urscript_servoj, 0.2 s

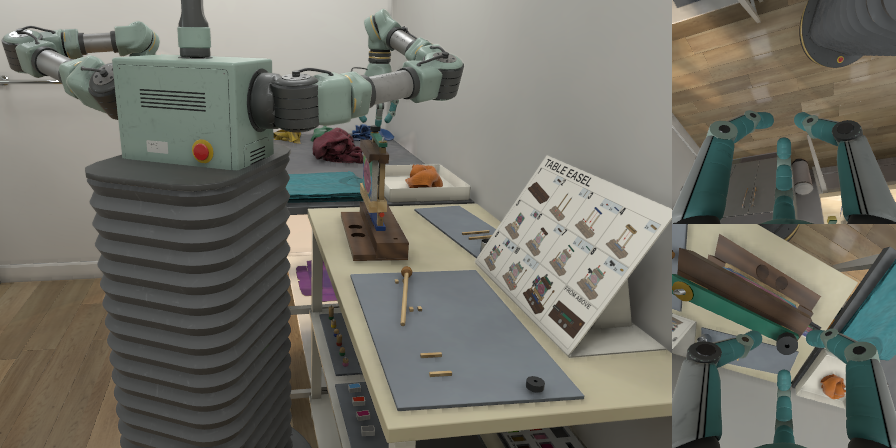R joints 97 45 -74 96 -137 140 157, 503 -261 323, 2 1 -100, 93 37 2, 58, tips 0 -37 147, 33 18 147, -32 18 147. L joints 133 75 -116 133 146 -116 140, 318 350 281, 0 0 -100, -71 -71 0, 29, tips 0 22 147, 19 -11 147, -20 -11 147. Torso joints 394. Base. Camera -1034 -664 571, 89 30 -33, 32 -95 2
servoj([1.6972, 0.7875, -1.2901, 1.6841, -2.3889, 2.4487, 2.7440]) # right
rq_move(151) # right
set_thumb([0.000, -0.037, 0.147]) # right
set_index([0.033, 0.018, 0.147]) # right
set_middle([-0.032, 0.018, 0.147]) # right
servoj([2.3185, 1.3133, -2.0279, 2.3278, 2.5537, -2.0190, 2.4406]) # left
rq_move(203) # left
set_thumb([0.000, 0.022, 0.147]) # left
set_index([0.019, -0.011, 0.147]) # left
set_middle([-0.020, -0.011, 0.147]) # left
set_torso([0.394])
set_base([0.000, 0.000, 0.0000])

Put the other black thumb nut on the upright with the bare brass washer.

servoj([1.7177, 0.9362, -1.2126, 1.8303, -2.2659, 2.4090, 2.5566]) # right
rq_move(150) # right
set_thumb([0.000, -0.037, 0.146]) # right
set_index([0.033, 0.019, 0.146]) # right
set_middle([-0.032, 0.018, 0.146]) # right
servoj([2.3201, 1.3129, -2.0278, 2.3302, 2.5552, -2.0192, 2.4435]) # left
set_middle([-0.019, -0.011, 0.146]) # left
set_base([0.000, 0.000, 0.0001])
